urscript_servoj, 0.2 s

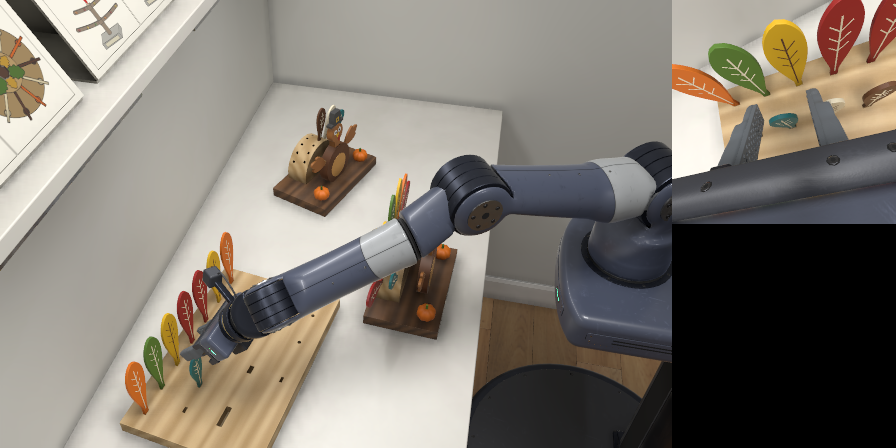R joints -32 83 24 -40 44 -116, 782 334 139, 68 -10 -72, -17 -99 -2, 44. Torso joints 577. Base. Camera 383 1001 1096, 16 -72 -68, -98 -22 0
servoj([-0.5569, 1.4414, 0.4272, -0.6918, 0.7701, -2.0219])
rq_move(153)
set_torso([0.577])
set_base([0.000, 0.000, 0.0000])

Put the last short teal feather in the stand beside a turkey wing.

servoj([-0.5710, 1.4813, 0.3565, -0.6897, 0.7995, -2.0614])
